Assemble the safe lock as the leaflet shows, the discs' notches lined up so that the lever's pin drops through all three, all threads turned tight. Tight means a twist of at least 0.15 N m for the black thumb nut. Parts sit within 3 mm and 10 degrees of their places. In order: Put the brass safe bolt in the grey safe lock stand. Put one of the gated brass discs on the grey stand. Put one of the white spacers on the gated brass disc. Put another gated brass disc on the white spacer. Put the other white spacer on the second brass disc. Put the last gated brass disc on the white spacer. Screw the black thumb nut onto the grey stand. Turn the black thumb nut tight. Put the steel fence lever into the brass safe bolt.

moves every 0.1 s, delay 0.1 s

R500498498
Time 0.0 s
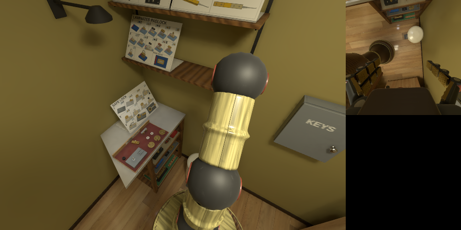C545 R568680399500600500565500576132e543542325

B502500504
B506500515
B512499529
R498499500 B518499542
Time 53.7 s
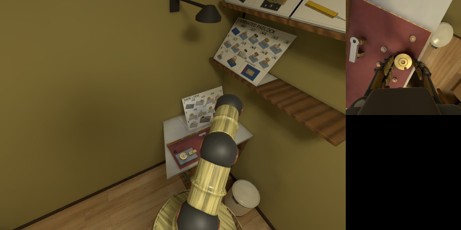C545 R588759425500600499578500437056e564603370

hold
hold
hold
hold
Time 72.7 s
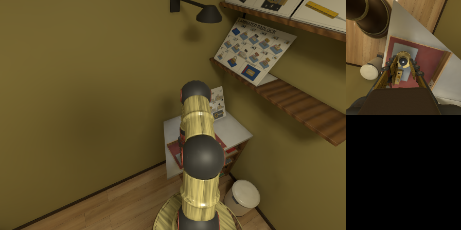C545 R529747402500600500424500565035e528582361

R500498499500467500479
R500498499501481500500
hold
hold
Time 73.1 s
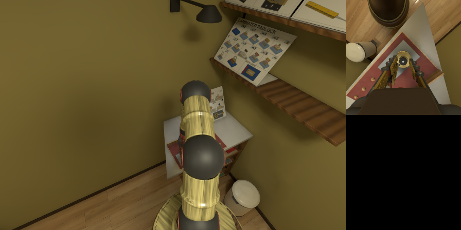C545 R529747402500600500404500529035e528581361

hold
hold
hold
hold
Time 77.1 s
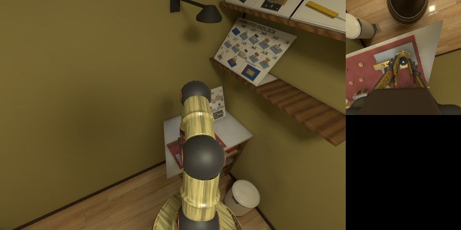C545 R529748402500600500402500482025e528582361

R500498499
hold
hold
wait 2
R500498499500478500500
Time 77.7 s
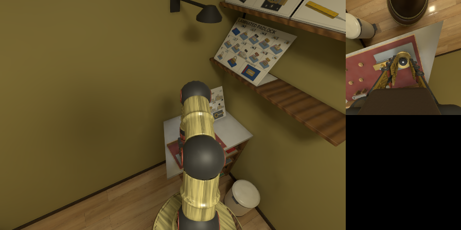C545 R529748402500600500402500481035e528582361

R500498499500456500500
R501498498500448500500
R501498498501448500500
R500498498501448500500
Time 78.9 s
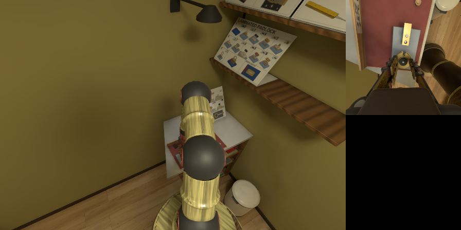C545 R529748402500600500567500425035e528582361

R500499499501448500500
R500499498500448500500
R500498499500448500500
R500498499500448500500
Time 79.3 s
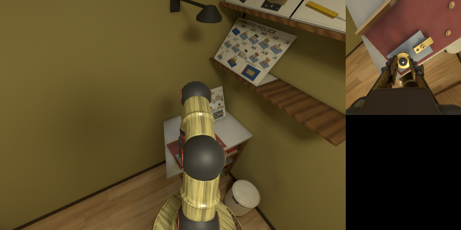C545 R529748402500600500599500486035e528582361

R500498499500448499500
R500498499501448500500
R500498499500448500500
R501499499500448500500
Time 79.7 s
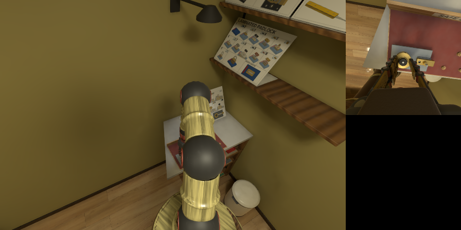C545 R529748402500600500573500568035e528582360

R500499499500448500500
R500498498500448500500
R499498498501448500500
R500498499501448500500
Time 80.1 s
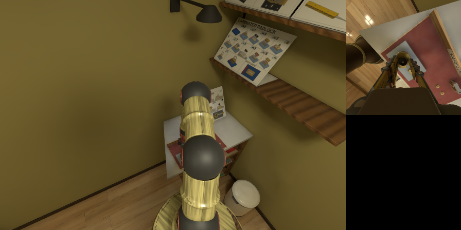C545 R529748402500600499513501599035e528582361

R500498499500448500500
R500498499500448500500
R500499498500449500500
R500498498500456500500
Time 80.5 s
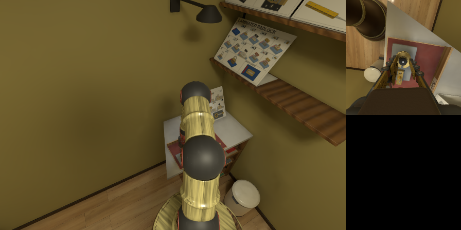C545 R529748402500600500431500572035e528582361

R500498499500467500479
R500498499501482500500
R500499498501494500500
R500498498500499500500
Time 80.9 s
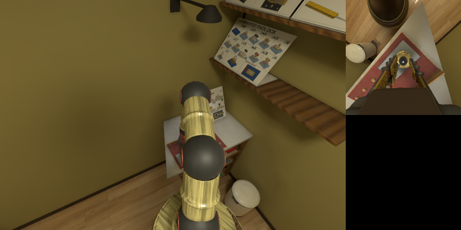C545 R529748402500600500404500530035e528582360

hold
hold
hold
hold
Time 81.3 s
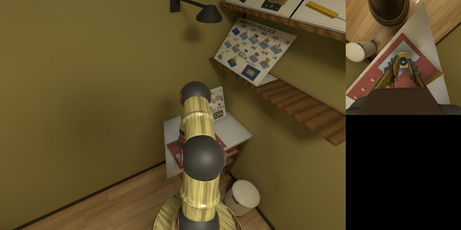C545 R529747402500600500404500529024e528582360

hold
hold
R500499499500522500500
R500499499500544500500
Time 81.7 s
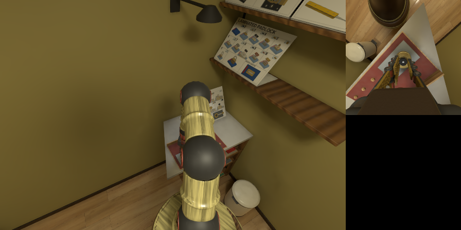C545 R529747402500600500404500529024e528582361

R500499499500552500500
R500499499500552500500
R500499499500552500500
R500499499500552500500
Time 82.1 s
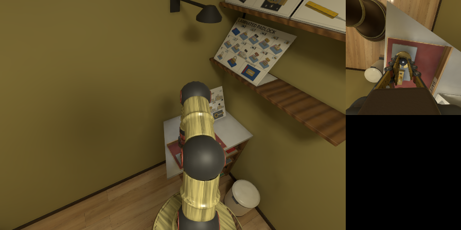C545 R529748402500600500447500585024e528582361

R500499499500553500500
R500499499500553500500
R500499499500552500500
R500499499500552500500
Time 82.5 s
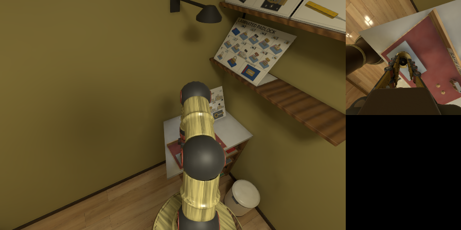C545 R529748402500600500524500597024e528582361

R500499499500552500500
R500499499500552500500
R500499499501552500500
R500499499501552500500
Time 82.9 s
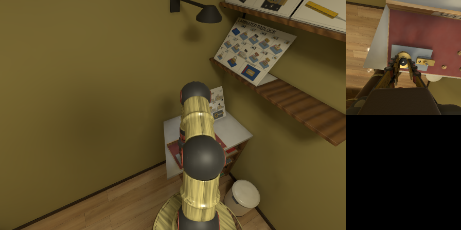C545 R529748402500600499580500559024e528582361

R500499499500553500500
R500499499500553500500
R500499499501552500500
R500499499501552500500
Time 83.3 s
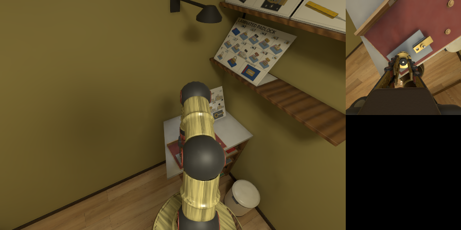C545 R529748402500600499597500474024e528582361

R500499499500552500500
R500499499500552500500
R500499499500552500500
R500499499500552500500
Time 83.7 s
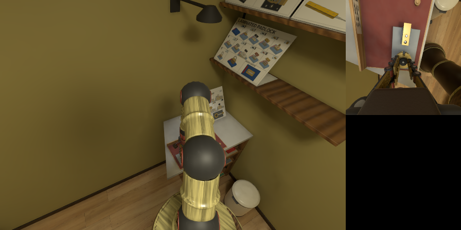C545 R529748402500600500550500413024e528582361

R500499499500553500500
R500499499500553500500
R500499499500552500500
R500499499500552500500
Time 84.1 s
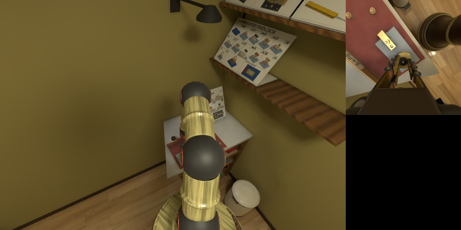C545 R529748402500600500472500404024e528582361

R500499499500552500500
R500499499500551500500
R500499499500543500500
R500499499500533500511
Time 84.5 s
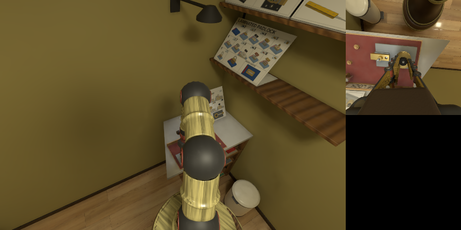C545 R529748402500600500413500452024e528582361

R500499499500519500500
hold
hold
hold
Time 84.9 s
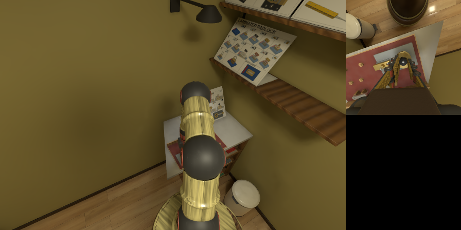C545 R529748402500600500402500481024e528582361

hold
hold
hold
hold
hold
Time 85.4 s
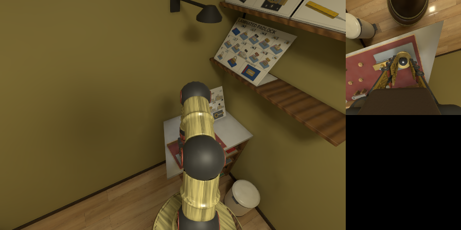C545 R529748402500600500402500481035e528582361

R500498499500479500500
R500498498500458500500
R500498498501450500500
R501498498501449500500
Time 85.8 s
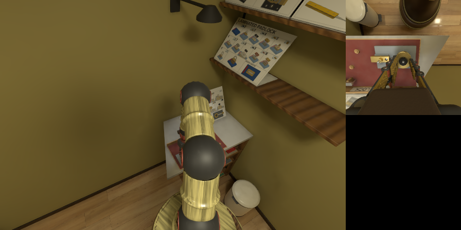C545 R529748402500600500417500444035e528582361

R501498499500450500500
R500498499500450500500
R500498499500449500500
R500499498500449500500
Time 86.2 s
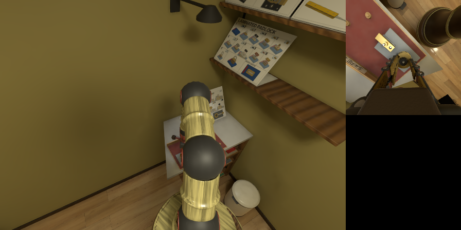C545 R529748402500600500480500402035e528582361

R501499499500450500500
R501498499500450500500
R501498499500450500500
R500498498500450500500
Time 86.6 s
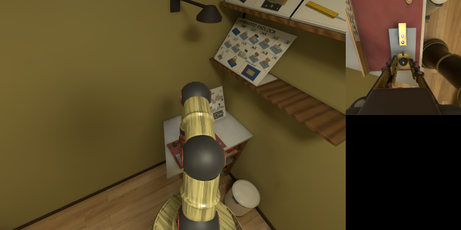C545 R529748402500600500554500416035e528582361

R500498498500449500500
R500498499500449500500
R500498499500450500500
R500499499501450500500
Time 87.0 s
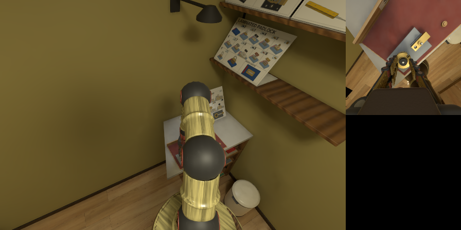C545 R529748402500600500597500477035e528582361

R501499499501450500500
R501498499500449500500
R500498499500449500500
R500498499500450500500
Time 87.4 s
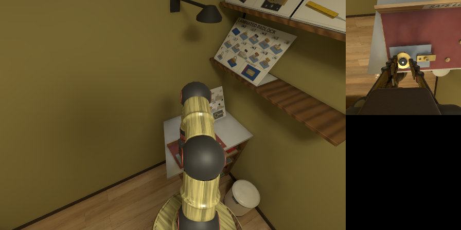C545 R529748402500600500586500551035e528582361

R500498499500450500500
R500498499500451500500
R500499498500458500500
R500499498501468500479
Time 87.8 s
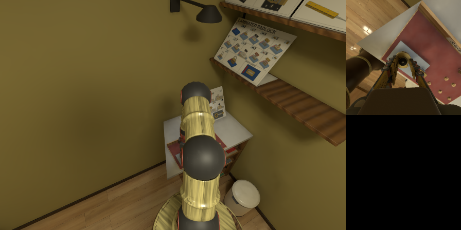C545 R529748402500600499529501596035e528582361

R500498499501482500500
hold
R500498499
R500498498500500500500
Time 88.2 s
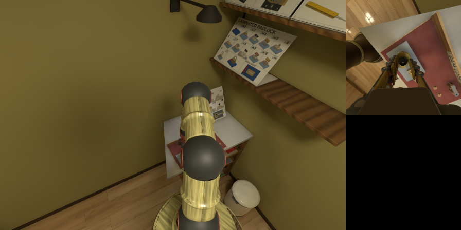C545 R529748402500600500507500600032e528582360

hold
R500498499
hold
hold
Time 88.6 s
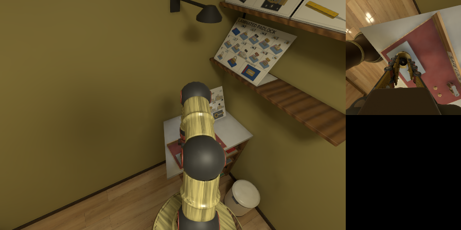C545 R529748402500600500507500600024e528582360

hold
R500498499500522500500
R500498499500544500500
R500498499500552500500
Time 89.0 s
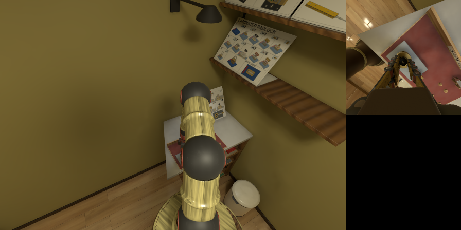C545 R529748402500600500520500598024e528582361

R500498499500552500500
R500498499500552500500
R500498499500552500500
R500498499500552500500
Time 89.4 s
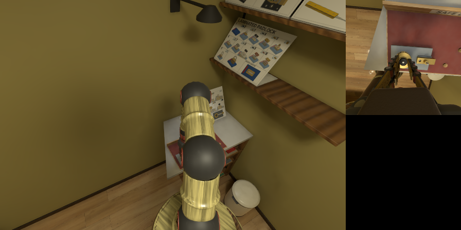C545 R529748402500600500588500547024e528582361

R500498499500552500500
R500498499500552500500
R500498499501553500500
R500498499501553500500
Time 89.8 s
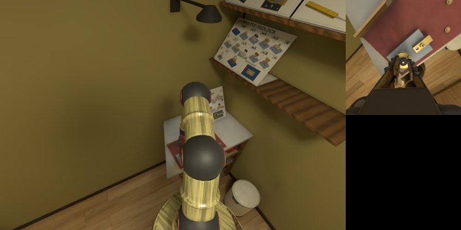C545 R529748402500600500596500470024e528582361

R500498499500551500500
R500498499500544500500
R500498499500534500500
R501498499501520501500
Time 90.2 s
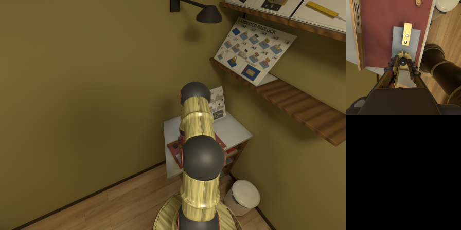C545 R529748402501600500554499416024e528582361

hold
hold
R500498499500500499513
hold
